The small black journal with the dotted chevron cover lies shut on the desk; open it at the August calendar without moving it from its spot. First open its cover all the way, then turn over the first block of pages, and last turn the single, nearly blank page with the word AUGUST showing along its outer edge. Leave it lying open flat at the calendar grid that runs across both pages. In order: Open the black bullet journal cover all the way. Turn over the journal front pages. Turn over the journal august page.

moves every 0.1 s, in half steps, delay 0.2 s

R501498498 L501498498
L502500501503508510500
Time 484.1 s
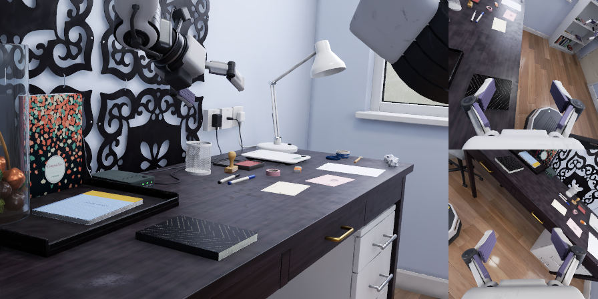C509 R663525549414551509484458589096e710450481 L496513502557551565582467454096e479437405

L503504503507518523500
L503510510510532539500
L506516515513546553500
L507520517514554558500
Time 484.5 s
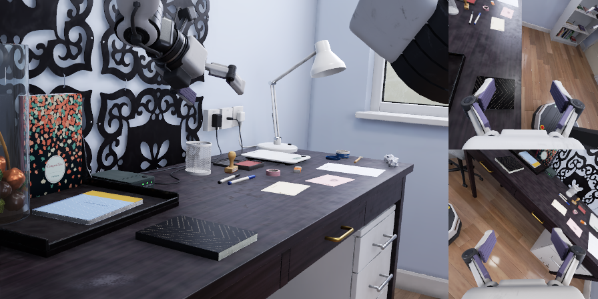C509 R663525549415551509484458589096e710450481 L497514503556556561581479445096e481436407

L505520516514558558500
L505522516513562555500
L506522515511564553500
L506524515510566550500
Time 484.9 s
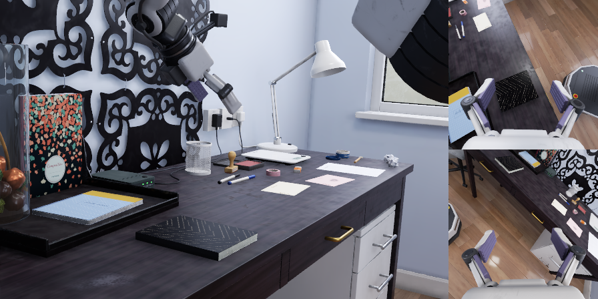C509 R663525549415551509484458589096e710450481 L498518507551573545552515416096e489434419

L503524516507568547500
L503526516505570546500
L505528516504570544500
L504528514501572539500
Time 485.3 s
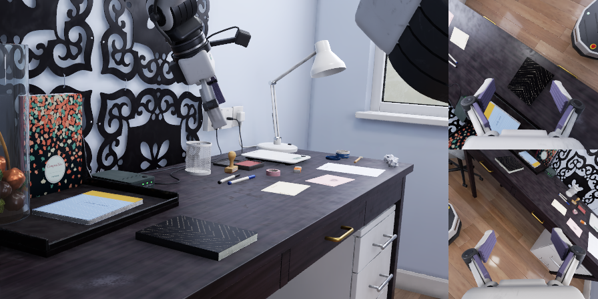C509 R663525549415551509484458589096e710450481 L498524511540588527496531405096e500435431

L504528514500574536500
L503530516496574535500
L503530516495576532500
L501532515493576532500
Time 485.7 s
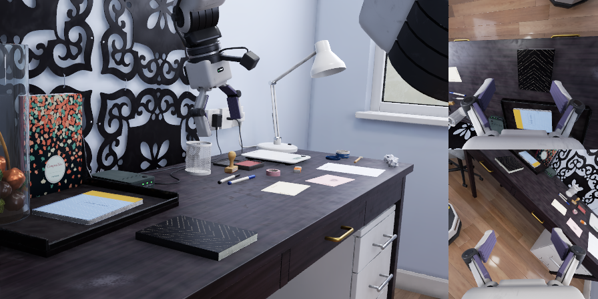C509 R663525549415551509484458589096e710450481 L499530515523597510439523424096e510439442

L502532513492576529500
L502534513488578528500
L502534513485578525500
L502536513483578524500
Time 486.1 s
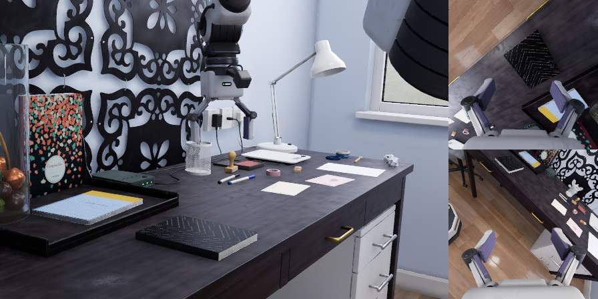C509 R663525549415551509484458589096e710449481 L500538518503600497405502470096e519446452

L502536513483578524500
L500536513480578521500
L500536513478578520500
L501536511476576521500
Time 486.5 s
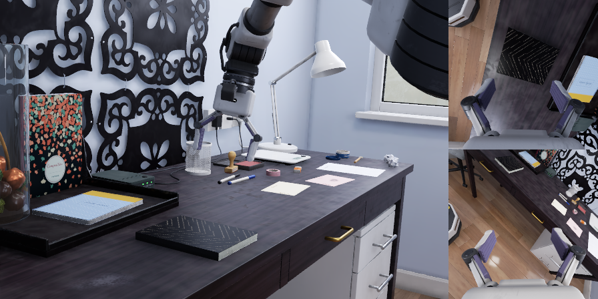C509 R663525549414551509484458589096e710449481 L500545522481597488406485530096e528455459

L501538511474576521500
L501538511472574520500
L501540511470574519500
L501540511468574521500
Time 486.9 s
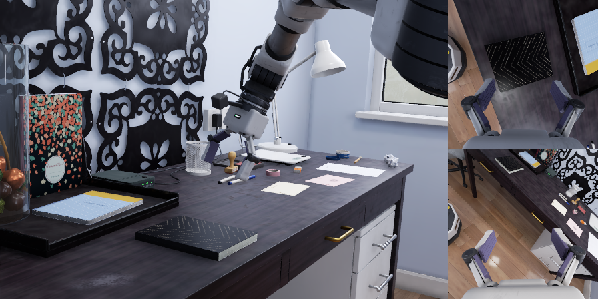C509 R663525549414551509484458589096e710449481 L501554525460591487440485579096e535465464

L501540511468574521500
L501542511468570521500
L501540509469566521500
L499544508478548516500
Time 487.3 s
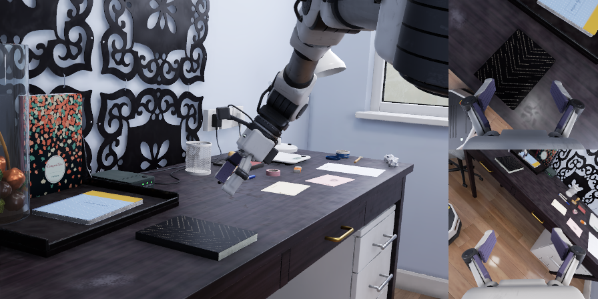C509 R663525549414551509484458589096e710449481 L501561528443582492485499599096e541473466

L500552506489522507500
L501542504
L500520500
hold
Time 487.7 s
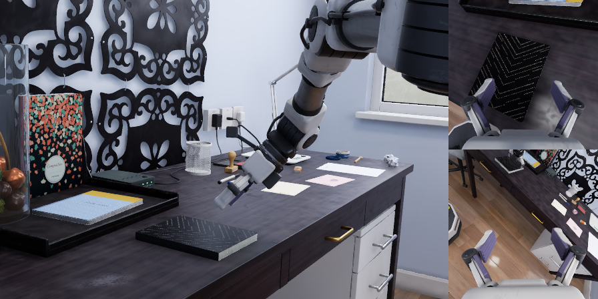C509 R663525549414551509484458589096e710449481 L501573531433574499519517597096e544483468

hold
hold
hold
hold
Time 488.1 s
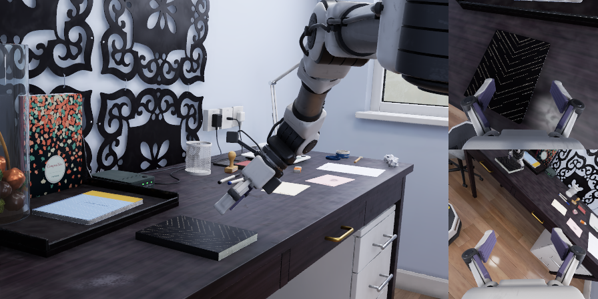C509 R663525549414551509484458589096e710449481 L502574531433574500518517597096e544486468

L496498494
hold
hold
hold
L487528483
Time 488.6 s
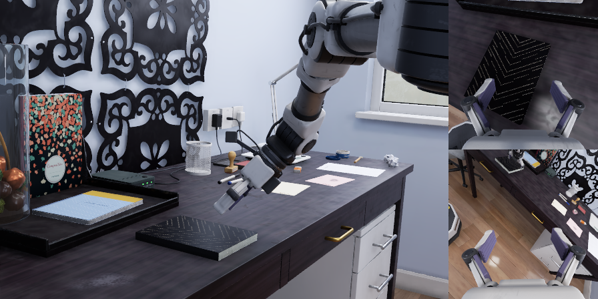C509 R663525549414551509484458589096e710449481 L501574531433574500518516597096e544485468

L478554471
L479546474
L489520483
L494502487
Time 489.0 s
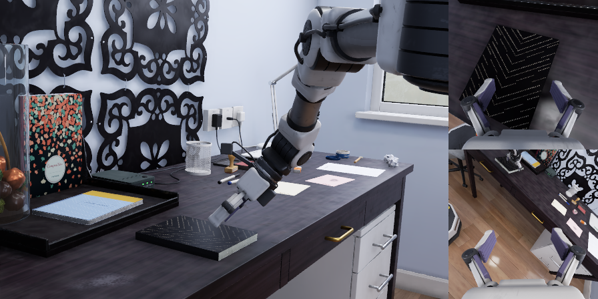C509 R663525549414551509484458589096e710449481 L498581527433575500518517597096e542488468

L495496490
L493488491497504501500
L491482490491510501500
L486472491484518499500
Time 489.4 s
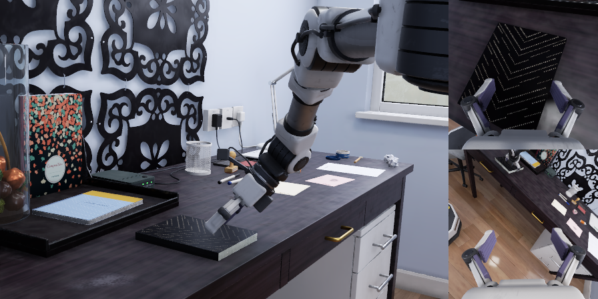C509 R663525549414551509484458589096e710449481 L497582526433574500519517597096e541488468

L484462492479524499500
L484454492477524500500
L484446490478522501500
L481434481487514500500
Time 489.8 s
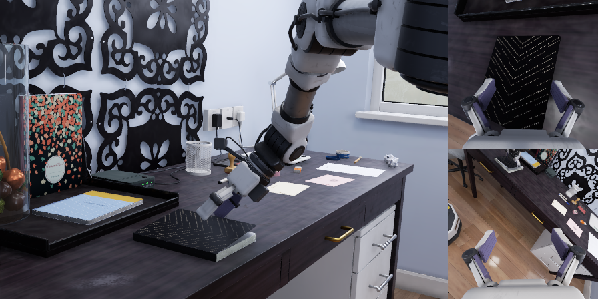C509 R663525549414551509484458589096e710449481 L495577525433574501531527591096e539482467

L479426469496504499494
L473424455
L471428450
L480454466
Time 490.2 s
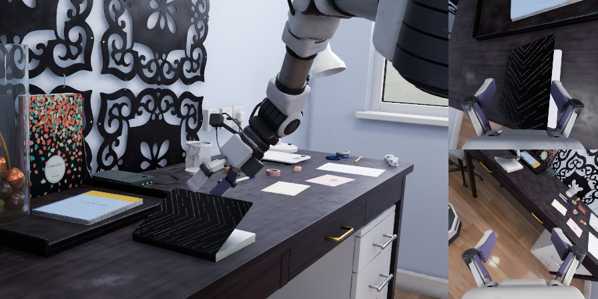C509 R663525549414551509484458589096e710449481 L491562520433575501540535584091e538468465

L492484487
hold
hold
hold
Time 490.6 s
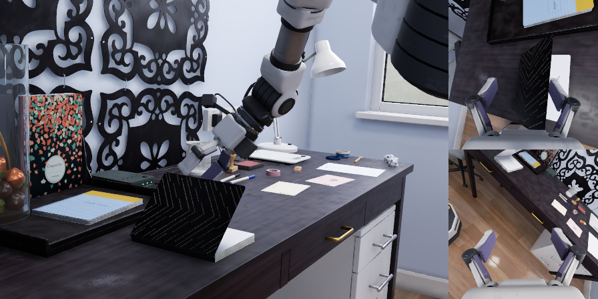C509 R663525549414551509484458589096e710450481 L487554515433575501540535585090e535456461

hold
L481482470508502503486
L463470443513504505464
L456470430518506504500
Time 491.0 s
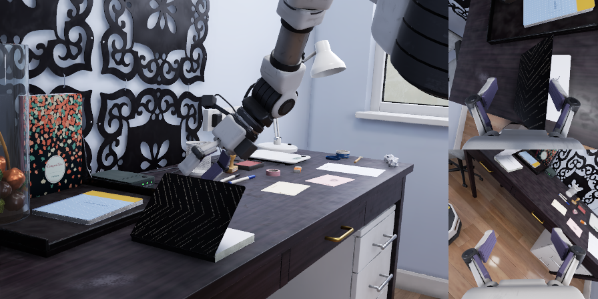C509 R663525549414551509484458589096e710449481 L487554514433574501540535585090e535456461

R498496495 L458480433518506502470
L465494441519504500500
L470508452519502500500
L473524455517502500500
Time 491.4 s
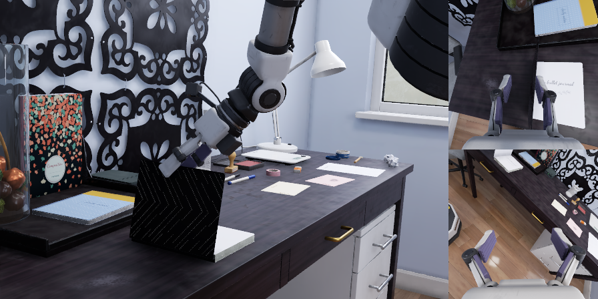C509 R663525549414551509484458589096e710449481 L478548501432572513543525587044e527444453

L472534452516502497506
L468544447515500494500
L464550439515500493500
L465558441514500490500
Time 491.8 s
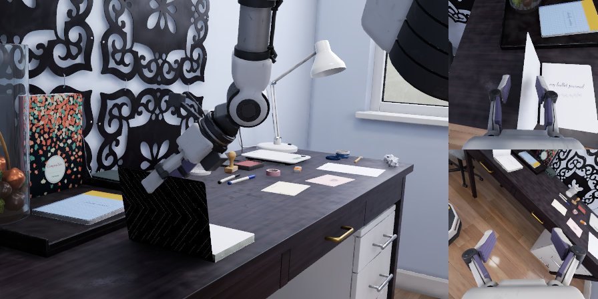C509 R663525550414551509484458589096e710450481 L473553492433571523545514588047e514443447

L471562450514500490500
L479560463512500489500
L486556474510500489500
L493550485507500492500
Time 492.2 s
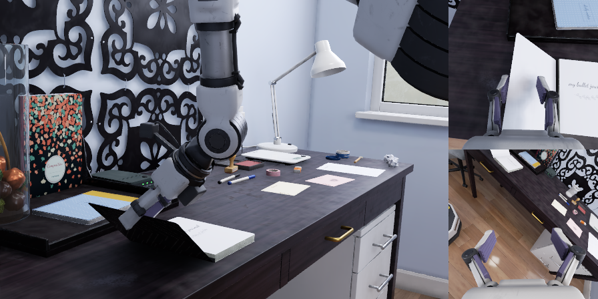C509 R663525549414551509484458589096e710450481 L465567480439573531545500589050e497451440

L496544488504500495500
L491526482
L485504476500500500518
L489474483
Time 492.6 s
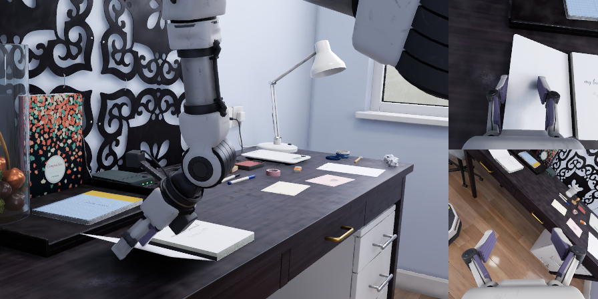C509 R663525549414551509484458589096e710450481 L464577477443574535545492589052e489460439

L499452496498500499500
L517450523494498500500
L534460550489494501500
L547472571487492502500
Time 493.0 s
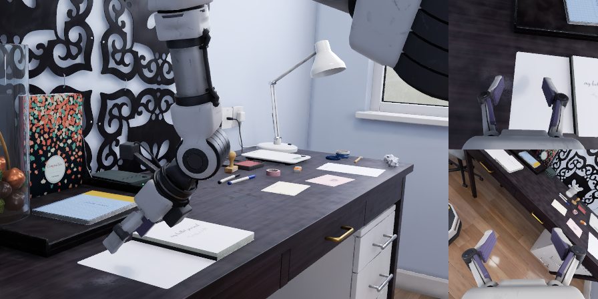C509 R662525549415551509484458589096e710450481 L462571475443575535545493589070e485457433

L555482580487492502500
L557490579487494502500
L557496579487494500500
L557502579487492500500
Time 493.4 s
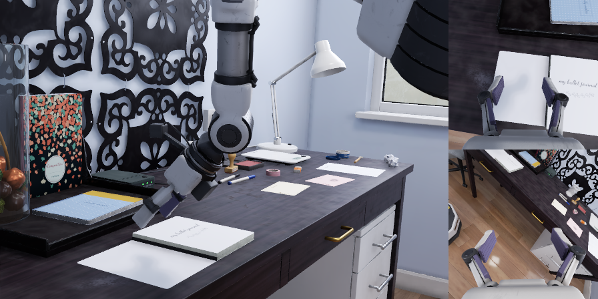C509 R663525550415551509484458589096e710450481 L472566490440576524540502592070e505451447

L559508582487492500500
L557512579485492499500
L555516578485494499500
L555520578487494500500
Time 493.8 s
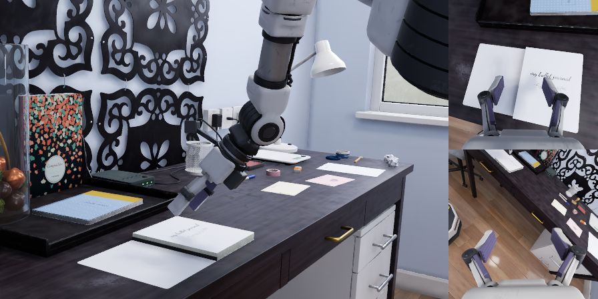C509 R663525549415551509484458589096e710449481 L484567506439578514535511593070e527457459

L552524575488494498500
L544524564490494499500
L532520547494496500500
L516510522497498501500
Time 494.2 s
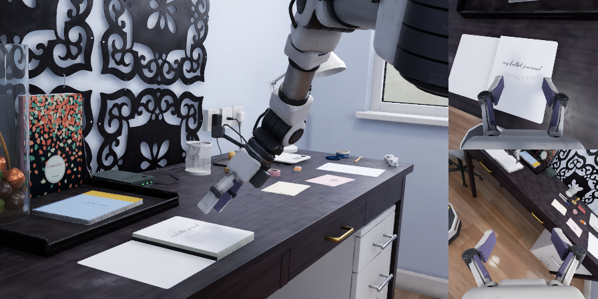C509 R663525549414551509484458589096e710449481 L497572526439579501530522593070e539473466

L503502503500500500500
hold
hold
hold
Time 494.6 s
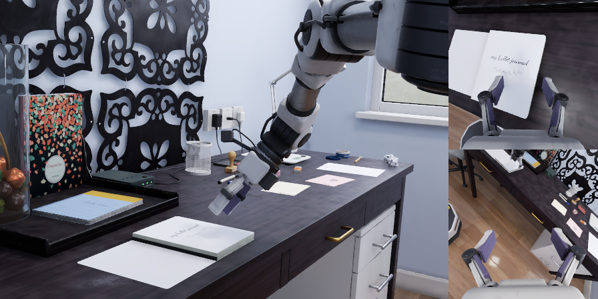C509 R663525549414551509484458589096e710449481 L501574531438579498529524593070e542484468

hold
L489526494500496500500
L481548489500494500500
L483542488500496500500
L491520490
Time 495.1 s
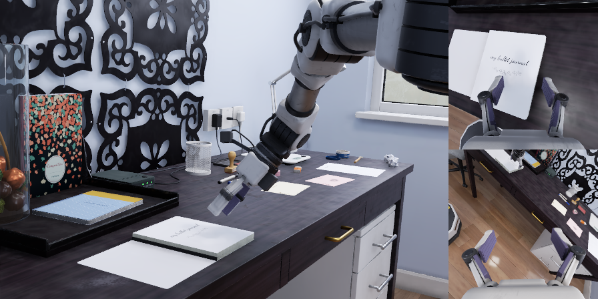C509 R663525549414551509484458589096e710449481 L500576531438579498528524593070e541486468

L496504488
L496496488
L496490488
L494484487498500499500
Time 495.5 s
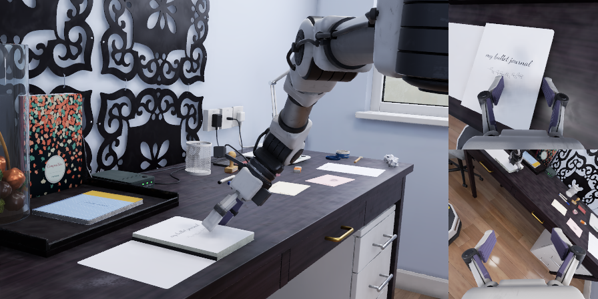C509 R663525549414551509484458589096e710449481 L498582529438579497526524593070e539491468

L491474490492510499500
L487466494482522498500
L486460493477528498500
L486454491479526499500
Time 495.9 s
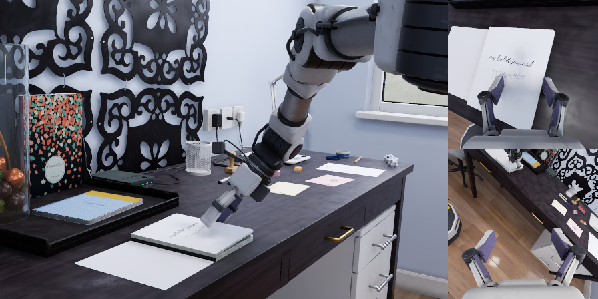C509 R663525549414551509484458589096e710449481 L497579527438579497529527592070e539486468

L488450485487516500500
L488446481
L486442474
L483440469500498500494
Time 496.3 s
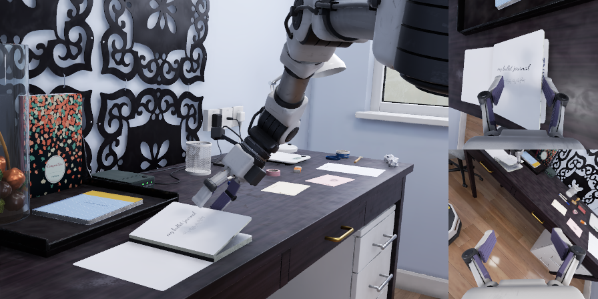C509 R663525549414551509484458589096e710449481 L494571526438579497544538581070e538477467

L479444463
L479452463
L486472474
hold
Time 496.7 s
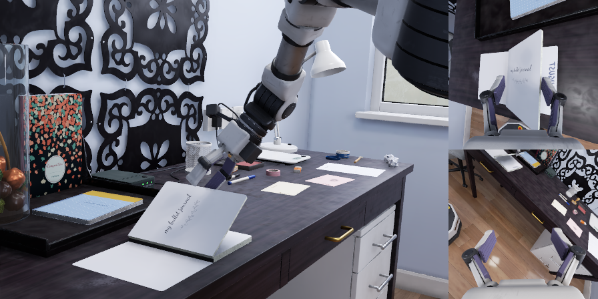C509 R663525549414551509484458589096e710449481 L491557520438579497545538581064e536462463

hold
hold
hold
hold
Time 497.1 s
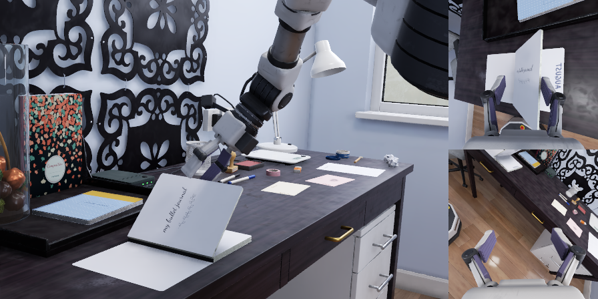C509 R663525549414551509484458589096e710450481 L489554517438579496545539581064e535458461

L481486468508502503486
L464474439515502505474
L455472421520502505500
L456478419520502503500
